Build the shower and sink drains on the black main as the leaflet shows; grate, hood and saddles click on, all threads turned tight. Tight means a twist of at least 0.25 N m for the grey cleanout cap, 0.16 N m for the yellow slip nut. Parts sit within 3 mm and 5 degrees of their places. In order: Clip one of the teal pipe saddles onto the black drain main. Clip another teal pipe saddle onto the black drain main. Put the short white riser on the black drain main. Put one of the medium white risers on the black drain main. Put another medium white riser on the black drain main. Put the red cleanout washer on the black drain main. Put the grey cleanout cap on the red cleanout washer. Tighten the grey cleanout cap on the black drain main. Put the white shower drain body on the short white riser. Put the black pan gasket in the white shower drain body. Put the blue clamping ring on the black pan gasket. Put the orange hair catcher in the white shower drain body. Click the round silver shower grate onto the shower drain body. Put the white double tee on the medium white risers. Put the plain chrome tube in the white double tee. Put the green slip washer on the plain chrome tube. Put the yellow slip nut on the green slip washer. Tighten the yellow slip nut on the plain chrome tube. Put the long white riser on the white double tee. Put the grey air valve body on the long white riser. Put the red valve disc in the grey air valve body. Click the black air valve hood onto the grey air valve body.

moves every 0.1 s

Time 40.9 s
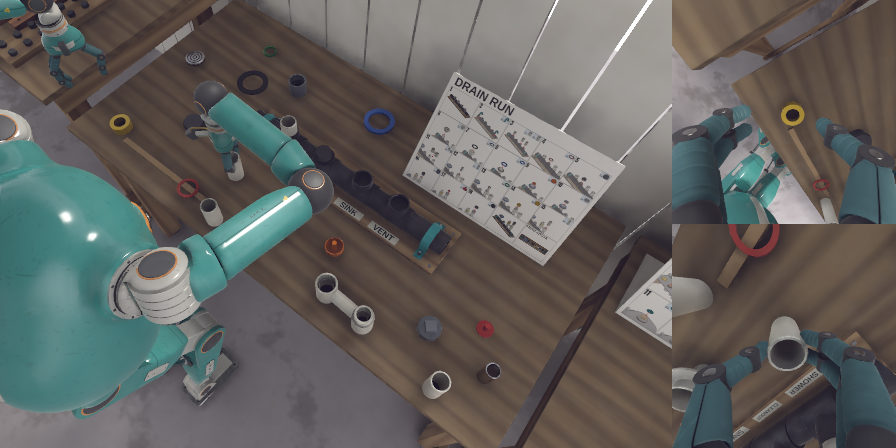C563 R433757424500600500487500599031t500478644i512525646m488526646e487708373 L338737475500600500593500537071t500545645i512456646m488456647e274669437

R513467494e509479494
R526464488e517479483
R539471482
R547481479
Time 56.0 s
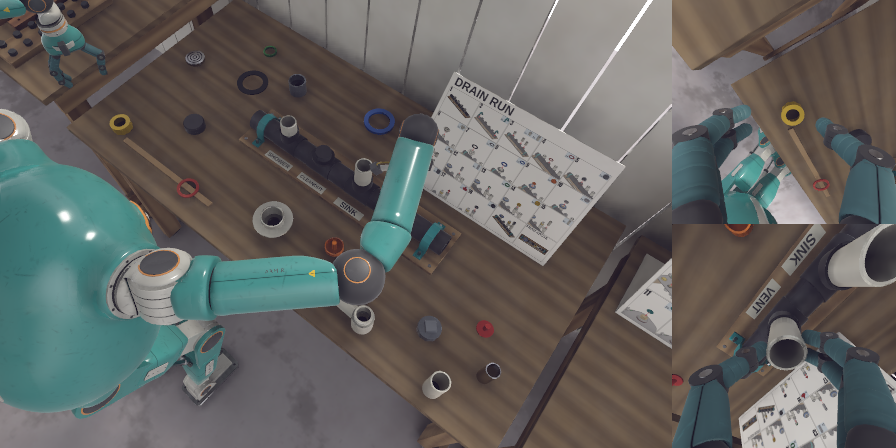C563 R538742392500600503487497599037t500474644i512527646m488527646e509691321 L338737475500600500593500537071t500545645i512456646m488456647e274668437

R500477499t500495500i500505500m500505500
R500472500t500493501i500505500m500505500
R499473500
R499483500
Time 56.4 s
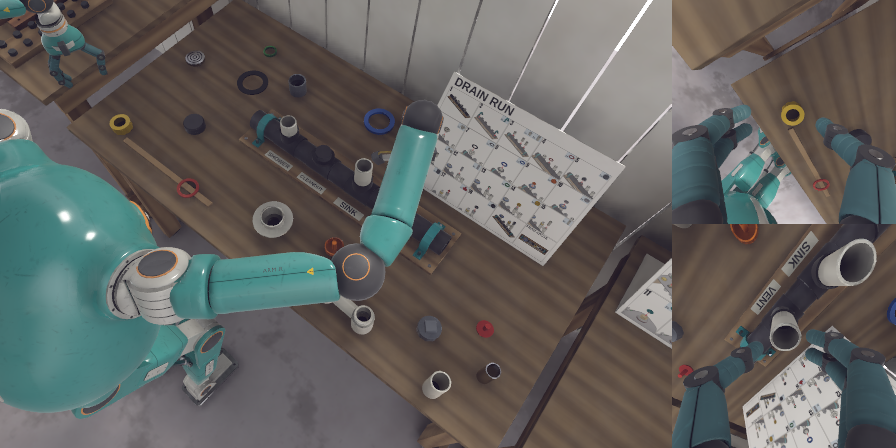C563 R538731392501600503487497599048t500468645i512532646m488532646e509687322 L338737475500600500593500537071t500545645i512456646m488456647e274668437

hold
hold
hold
R496490500500501500500t500491501i500509501m500509501
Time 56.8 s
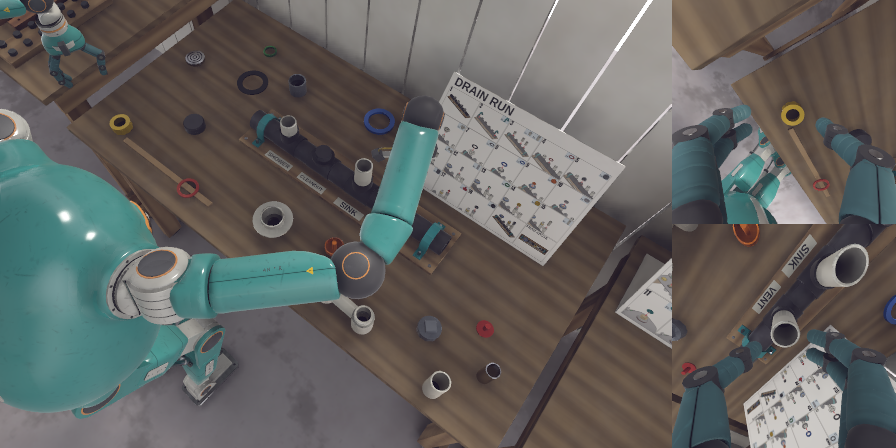C563 R538729391500600503487497599050t500466645i512533646m488533646e509687322 L338737475500600500593500537071t500545645i512456646m488456647e274668437

R490482500500502500500t500487501i500512501m500512501
R473489500500504500500t500489500m500510500e500493490
R456502499500505500500e500496484
R448510498499506500500e500499484
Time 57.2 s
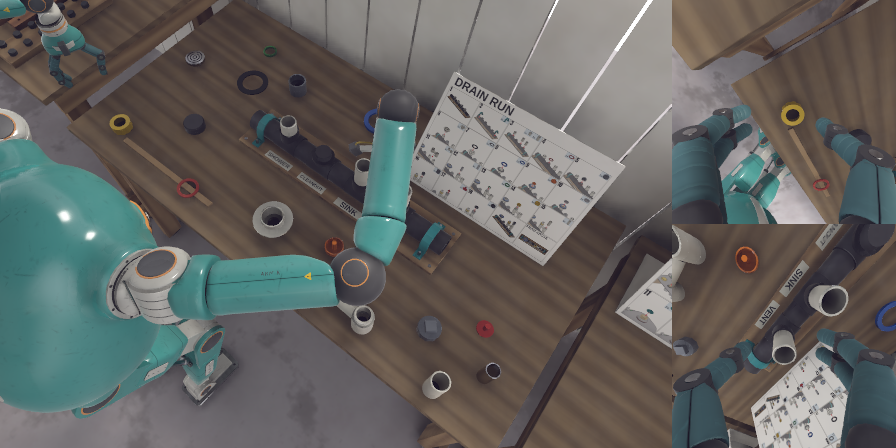C563 R524726391501600503493497600073t500454645i512544647m488544647e508684318 L338737475500600500593500537071t500545645i512456646m488456647e274668437

R445514499499506501500
R444516499500506501500
R445516499500506501500
R445516500499506501500
